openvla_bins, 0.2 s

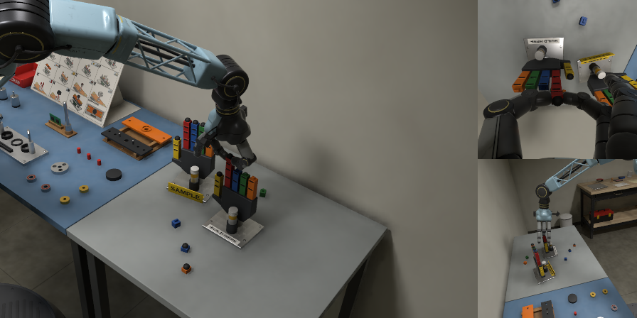R -23 5 1386, 2 71 71, -75 -46 48, 13, tips 0 -20 155, 30 94 176, 0 17 158, -30 97 176. Base. Camera 1022, 7 -81 -58

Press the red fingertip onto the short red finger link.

128 127 128 128 128 127 1 128 128 128 128 128 128 128 128 128 128 128 128 128 128 128
